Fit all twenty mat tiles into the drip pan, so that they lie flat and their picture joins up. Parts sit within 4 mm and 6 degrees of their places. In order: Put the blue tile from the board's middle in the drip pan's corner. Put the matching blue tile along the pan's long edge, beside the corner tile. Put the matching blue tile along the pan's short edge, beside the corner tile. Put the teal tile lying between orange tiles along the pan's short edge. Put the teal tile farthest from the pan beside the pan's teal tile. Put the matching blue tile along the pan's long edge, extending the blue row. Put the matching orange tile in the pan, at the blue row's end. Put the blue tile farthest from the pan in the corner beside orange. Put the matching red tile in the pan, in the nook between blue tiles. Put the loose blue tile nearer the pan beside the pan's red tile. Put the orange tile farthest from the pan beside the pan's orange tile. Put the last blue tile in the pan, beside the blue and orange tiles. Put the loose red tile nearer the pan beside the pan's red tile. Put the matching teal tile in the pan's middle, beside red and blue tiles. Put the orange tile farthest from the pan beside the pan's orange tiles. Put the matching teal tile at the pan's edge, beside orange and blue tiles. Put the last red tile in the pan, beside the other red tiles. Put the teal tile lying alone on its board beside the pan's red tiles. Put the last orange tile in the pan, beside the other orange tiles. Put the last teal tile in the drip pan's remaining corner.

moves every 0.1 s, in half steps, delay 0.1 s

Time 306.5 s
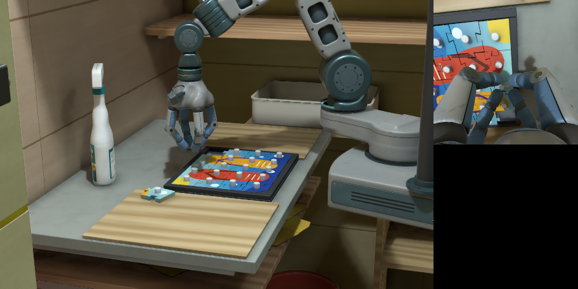C517 R476631669500600500464500593022t500479657i520500657m500520657r480500657e540530672

R441500384500516500500
R440502386500516500500
R446502397498514501500e451524449
R456502414499512503500
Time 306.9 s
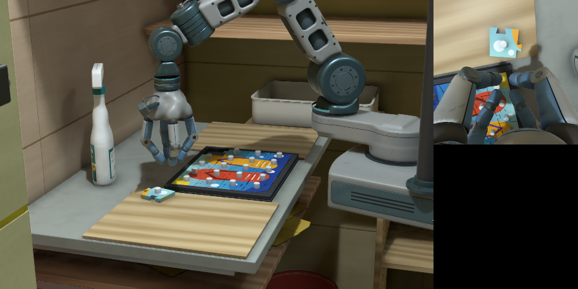C517 R465631645501600500475500597024t500479657i521500657m500522658r479500658e529533659

R472502442499508503500
R483504464500506500500
R491502484
hold
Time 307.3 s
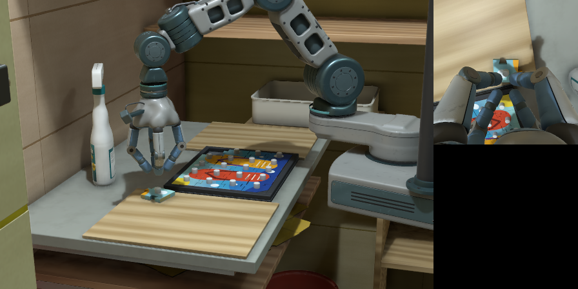C517 R459631633501600500481500598024t500479657i521500657m500522658r479500658e523536651

hold
hold
hold
R501518502
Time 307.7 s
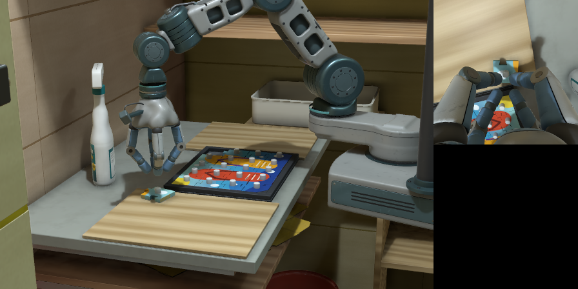C517 R459631633500600500481500598024t500479657i521500657m500522658r479500658e522537651

R503534501
R501546502
R501546502
R501536502
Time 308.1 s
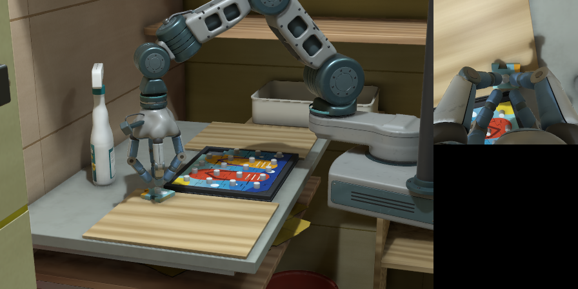C517 R459638633501600500481500598024t500479657i521500657m500522658r479500658e520538651

R500524500
R500514500
R502508499
R502504499
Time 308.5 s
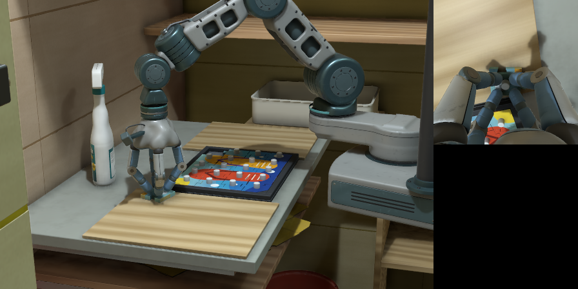C517 R459643633500600500481500598024t500479657i521500657m500522658r479500658e518540650

hold
R500502500
Rt500504500i496500500m500495500r505500500
hold
Rt500504500i495500500m500495500r505500500
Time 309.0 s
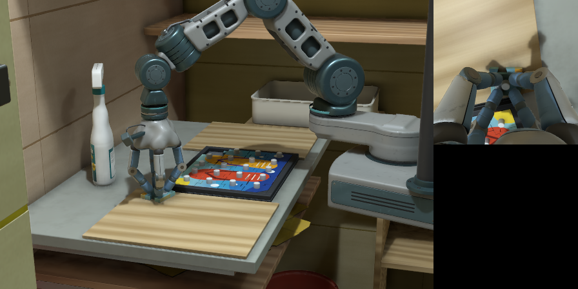C517 R459643633500600500481500598020t500481657i520500657m500519658r481500658e518540650

Rt500504500i495500500m500495500r505500500
Rt500504500i495500500m500495500r505500500
Rt500500501i501500500m500495500r505500500
Rt500501500i498500499m500498499r502500499
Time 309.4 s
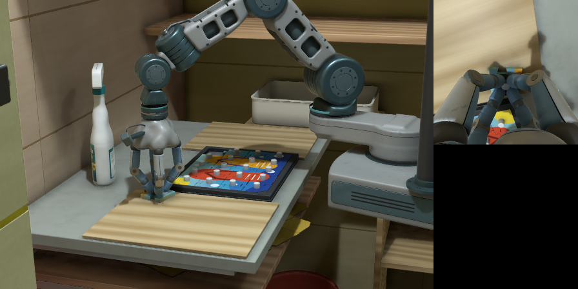C517 R459643633500600500481500598011t500484658i516500658m500514658r486500658e518540650

Rt500504497i493500496m500494496r507500496
Rt500507496i487500494m500490494r511500494
Rt500508496i487500493m500488493r512500493
hold
Rt500507497i488500494m500489494
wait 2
R500496500
R500492500
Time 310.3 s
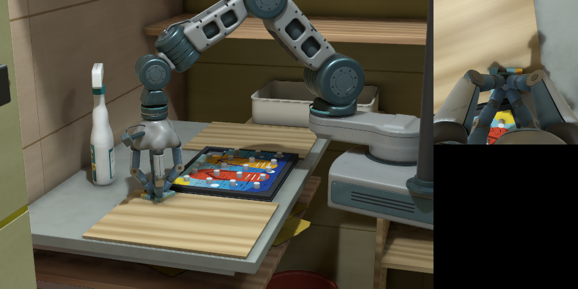C517 R459643633500600500481500598009t500485657i515500657m500513657r487500657e518540650

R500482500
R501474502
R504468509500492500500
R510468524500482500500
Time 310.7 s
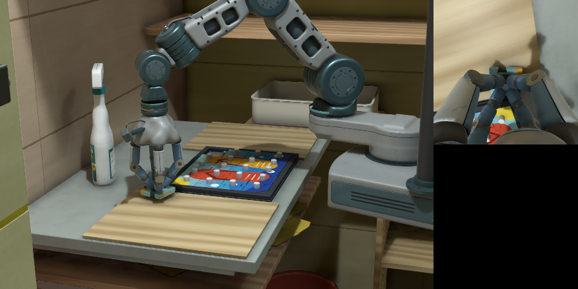C517 R459640633500600500481500598009t500485657i515500657m500513657r487500657e519539650

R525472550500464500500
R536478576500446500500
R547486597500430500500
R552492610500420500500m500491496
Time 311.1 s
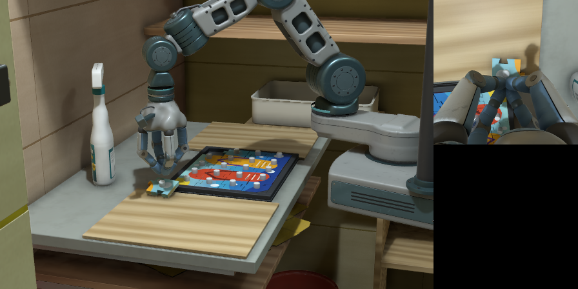C517 R464634643500600500458500591003t500488656i511500655m500511655r490500655e526535657

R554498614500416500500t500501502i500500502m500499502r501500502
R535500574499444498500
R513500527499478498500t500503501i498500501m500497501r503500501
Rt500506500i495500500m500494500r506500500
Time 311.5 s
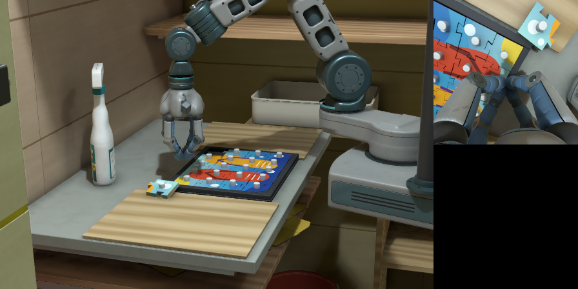C517 R473634664499600500419500558005t500488658i512500657m500512658r488500658e535532669

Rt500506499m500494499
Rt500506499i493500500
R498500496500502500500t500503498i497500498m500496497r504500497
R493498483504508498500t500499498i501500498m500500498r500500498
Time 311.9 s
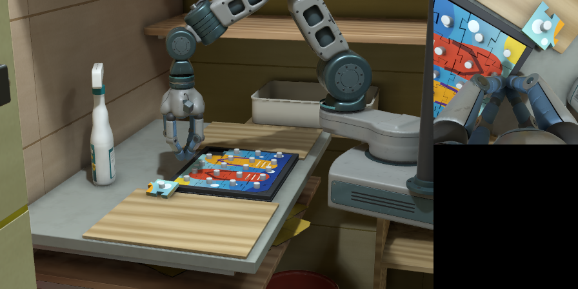C517 R473634664500600500418500557003t500489660i512500660m500511660r489500660e535532669

R483496464507522497500t500493498i507500498m500506498r493500498
R465492430515544494500t500490498i509500498m500510498r490500498
R451488403523560493500i508500499
R445488389527568493500t500496500
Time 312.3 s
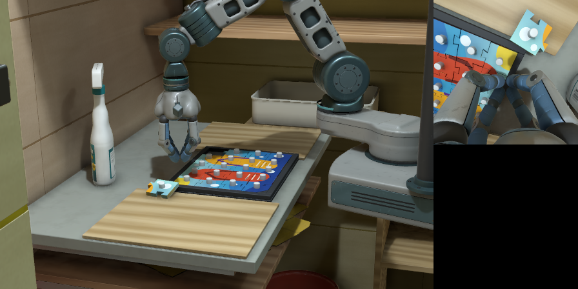C517 R470633657503600505428499570014t500483658i517500658m500516658r484500658e531533663

R450488395526562496500m500502500
R465492426519544499500
R481496458511526500500
R494498485505512502500
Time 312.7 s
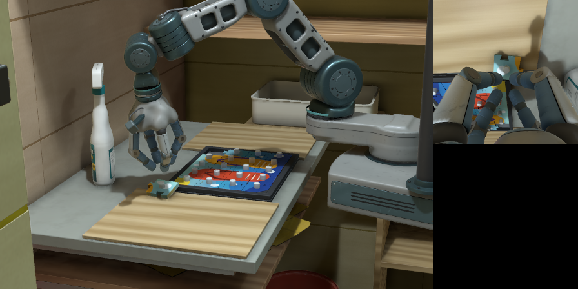C517 R460630637511598518462487592023t500479657i521500657m500521657r479500657e517540642

hold
R500500500
hold
hold
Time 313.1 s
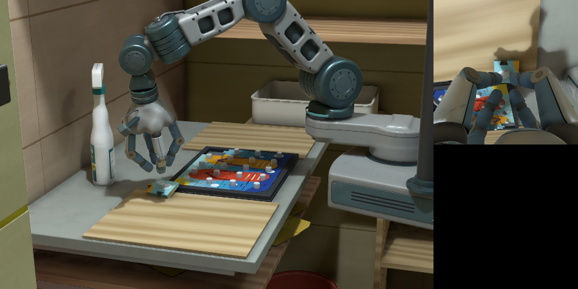C517 R460630635511597520467485593023t500479657i521500657m500521657r479500657e516541639

hold
R502516506
R504534509499498503500
R505544511
R504540509
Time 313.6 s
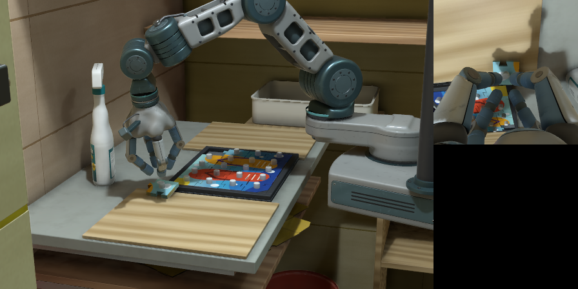C517 R460634636511597520467484593023t500479657i522500657m500521657r479500657e516542640

R503530507
R502518504
hold
R500502500
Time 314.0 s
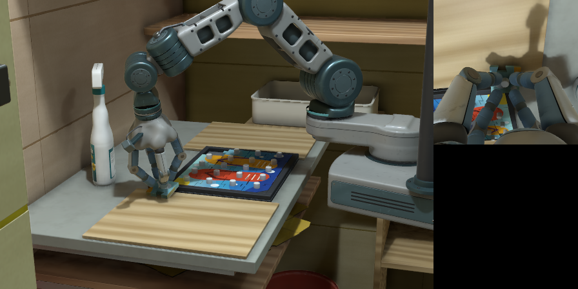C517 R460640637510597520467485593023t500479657i522500657m500521657r479500657e515543641

hold
hold
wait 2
R501504502
R503506501
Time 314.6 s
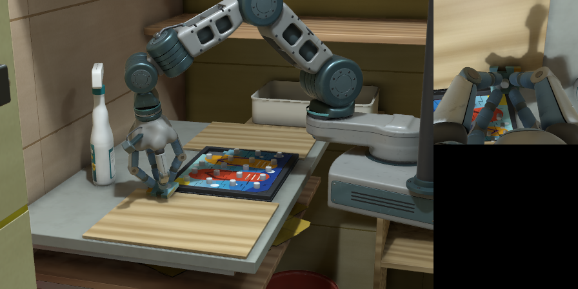C517 R460640637510598520467485593023t500479657i522500657m500521657r479500657e515543641

R503508501
R501506502
R501506502
R501506502
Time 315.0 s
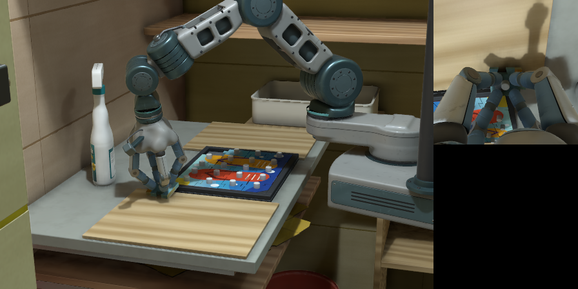C517 R461642637510598520467485593023t500479657i522500657m500521657r479500657e514543641

R501508502
R500500500
Rt500499500
hold
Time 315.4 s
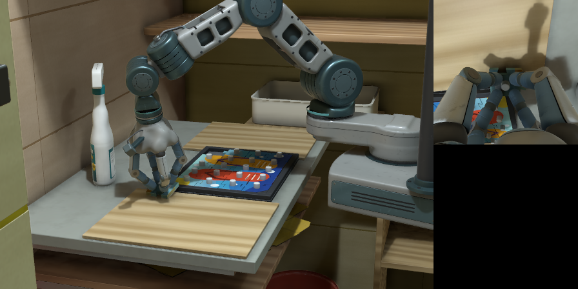C517 R461642637510598520467485593023t500479657i521500657m500521657r479500657e514543641

hold
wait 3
R501502502t500505500i496500500m500496500r504500500
hold
Rt500505500i496500500m500496500r504500500
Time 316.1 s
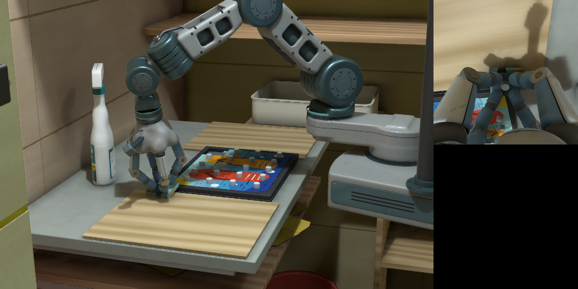C517 R461642638510598520467485593020t500481657i520500657m500519657r480500657e514543641

Rt500505500i496500500m500496500r504500500
Rt500505500i496500500m500496500r504500500
Rt500499500i496500500m500496500r504500500
R499502503502502499500i496500500m500501500r499500500
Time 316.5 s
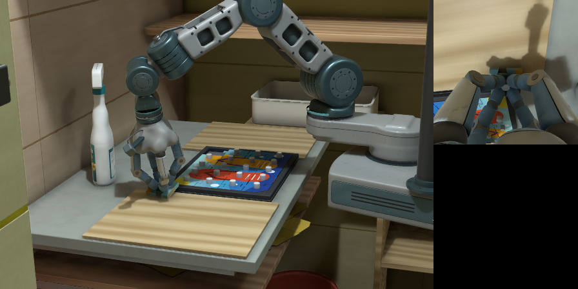C517 R461642637510598520467485593011t500486658i515500657m500516658r484500658e514543641

Rt500503499i497500499m500497499r503500499
Rt500508497i493500496m500493496r508500496
Rt500510496i489500494m500488494r513500494
Ri489500494m500488494r513500494
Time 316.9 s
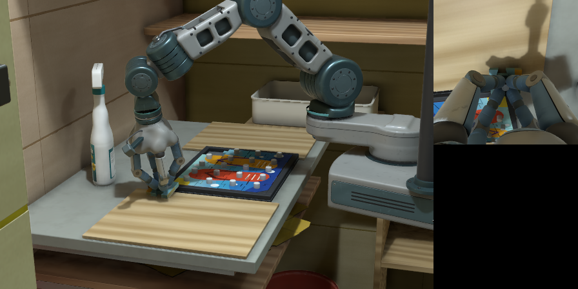C517 R461642638510597520467484593010t500486657i514500657m500515657r485500657e514544641

Ri489500494r512500494
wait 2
R500498500
R500492500
R500482500
R501474502500498500500
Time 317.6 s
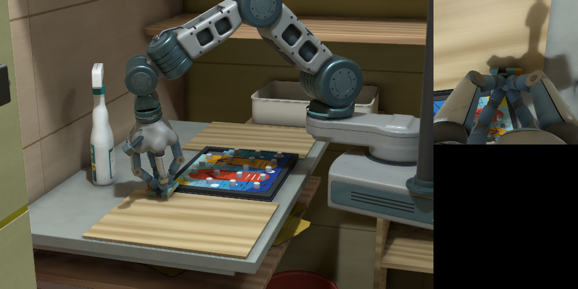C517 R461641638511597520467484593009t500486657i513500657m500514657r485500657e514543641

R506472508497492499500
R511472521497484497500
R524476547494468496500
R534482572489452494500
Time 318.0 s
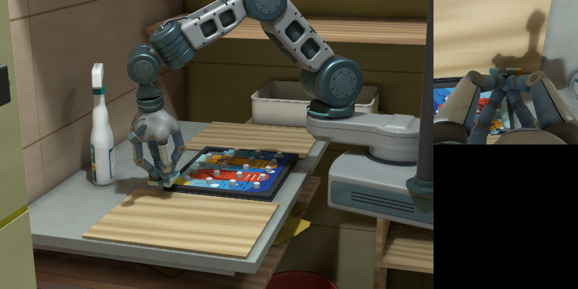C517 R462635641510598519459486590009t500486657i513500657m500514657r485500657e517541643

R545488594486436493500
R553494606484426492500
R556498609484422494500
R556498613484420494500
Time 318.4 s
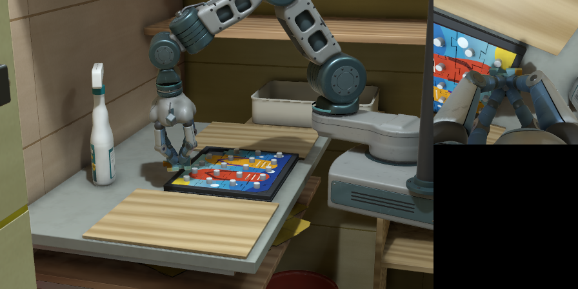C517 R471634660507599514422497562009t500486657i513500657m500514657r485500657e527534657

R555498611487420495500
R555498611488420496500
R555500611487420499500
R554500610487422501500
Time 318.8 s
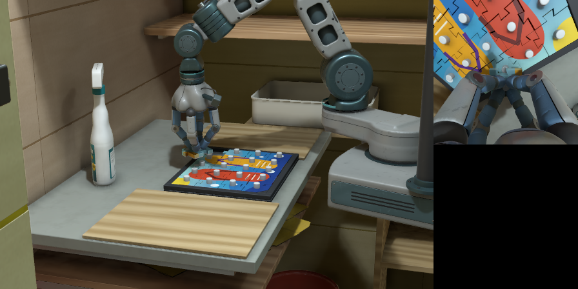C517 R482633684504600507401503510009t500486657i513500657m500514657r485500657e539531673

R548504601490428502500
R543508584494438500500
R528512558496456502500i490501495m501489495r512501494
R516512534498474501500
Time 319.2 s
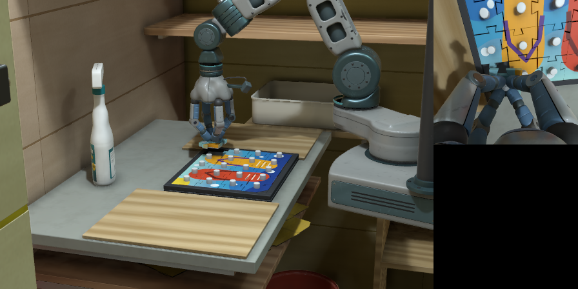C517 R491635703501600501407501462009t500486657i513500657m500514657r485500657e549530685

R508508514
Ri490501495m501489494r512501494
R500500500500500500500i490501495m501489494r512501494
Ri490501495m501489494r512501494
Ri490501495m501489494r512501494
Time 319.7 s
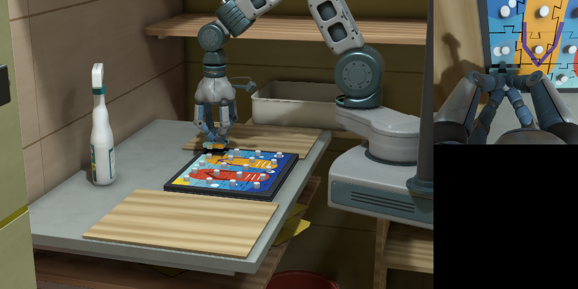C517 R493636706500600500411501455009t500486657i513500657m500514657r485500657e550531688

R500508500i490501495m501489494r512501494
R497522499500498500500i490501495m501489494r512501494
R497528499t500509496i490501495m501489494r512501494
R497522499i490501495m501489494r512501494
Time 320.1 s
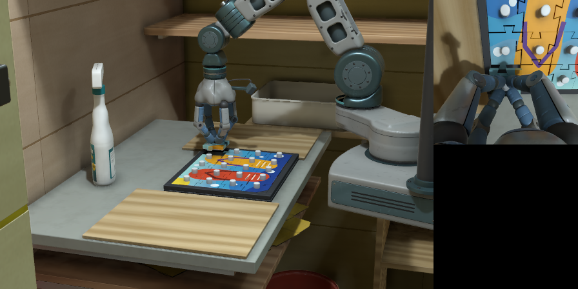C517 R493638706500600500411501455009t500486657i513500657m500514657r485500657e549531688

R500514500i490501495m501489494r512501494
R500512500i490502495m501489494r512502494
R500512500i490502494m501489494r512502493
R500512500i490502495m502489494r512502494
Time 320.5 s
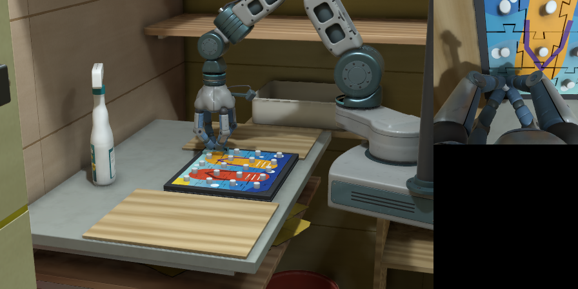C517 R492642706501600500411501454009t500487657i514500657m500514657r485500657e547533689

R500508500i490502494m502489494r511502494
Ri490502494m502489494r511502494
Ri490502495m502488494r511502494
Ri490502495m502488494r511502494
Ri490502495m502488494r511502494
Rt500506497i492501496m501491496r509501496
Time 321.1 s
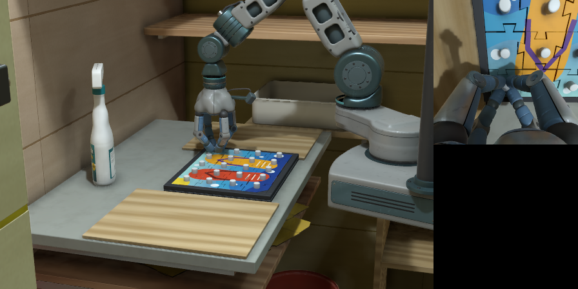C517 R492643706500600500411501454010t500486657i514500657m500515657r485500657e546533689

Rt500502499i497500499m500497499r503500499
Rt500499500i501500500m500501500r499500500
Rt500497500i503500500m500503500r497500500
Rt500495500i505500500m500505500r495500500
Rt500493500i507500500m500507500r493500500
Rt500493500i505500500m500507500r493500500
Rt500494500m500507500r494500500
R500500500t500496500r496500500
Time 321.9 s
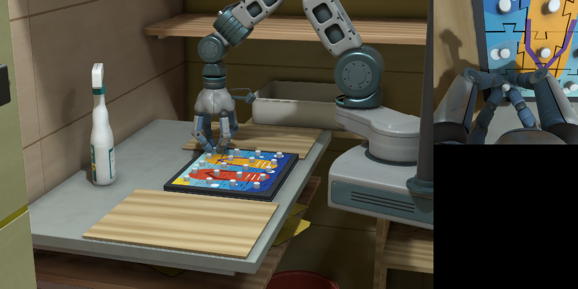C517 R492643706500600500411501454023t500479657i520500657m500521657r479500657e546533689

R500490500
R500478500t500500499i499500500m500499500r501500500
R506468498t500499500i502500500m500501500r499500500
R512462493t500493500i509500500m500506500r494500500
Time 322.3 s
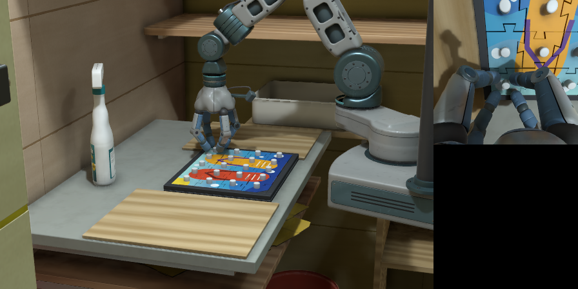C517 R492641706500600500411501454030t500476657i521500657m500525657r475500657e547532689

R525450483t500490501i513500501m500510501r490500501
R539438473
R551430466
R560430462i503500500m500502500
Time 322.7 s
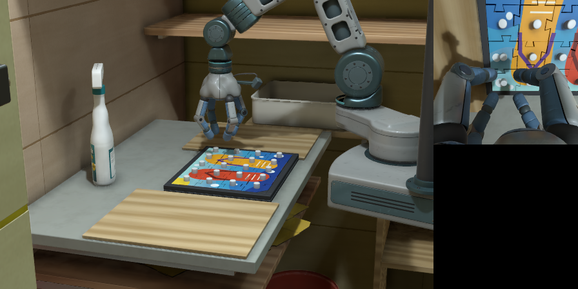C517 R497631703500600501411500454047t500467657i532500658m500533658r468500658e556528686

R564434461t500499500e592482481
R561438459r499500500e587488486
R556448464
R546458470
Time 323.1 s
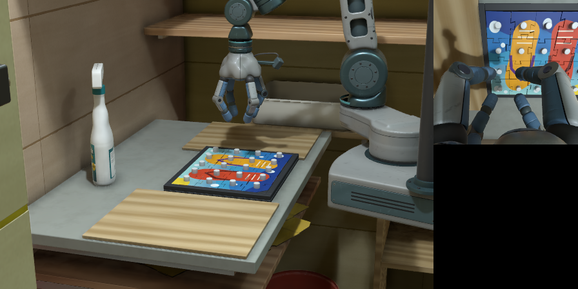C517 R510617695500600501411500455050t500465658i535500658m500534658r466500658e575523682

R532472478
R519484488
R508494494
hold
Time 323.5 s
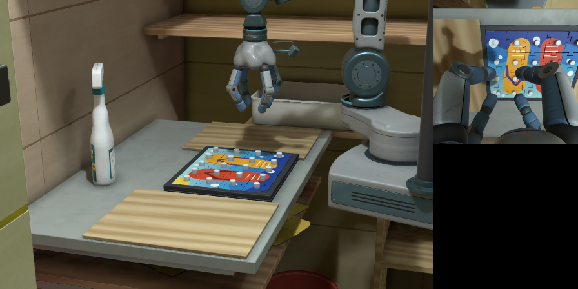C517 R517611690500600501411500455050t500465658i535500658m500535658r466500658e585523680

hold
hold
hold
hold
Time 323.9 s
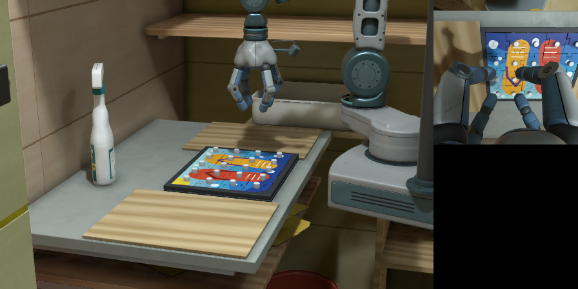C517 R518611690500600500411501454050t500465658i535500658m500535658r466500658e585523680

hold
hold
hold
hold
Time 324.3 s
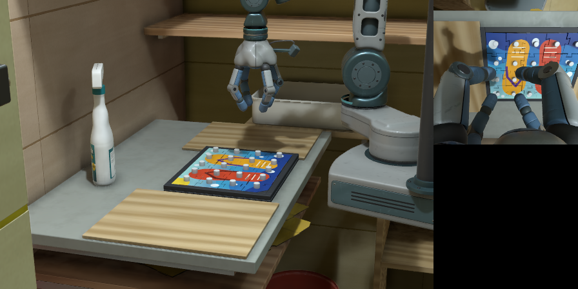C517 R518611690500600500411501454050t500465658i535500658m500535658r466500658e585523680

hold
hold
hold
hold
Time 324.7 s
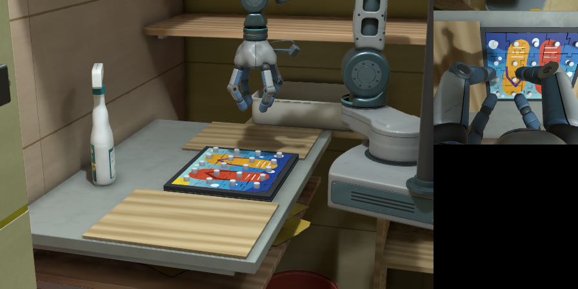C517 R518611690500600500411501454050t500465658i535500658m500535658r466500658e585523680

done
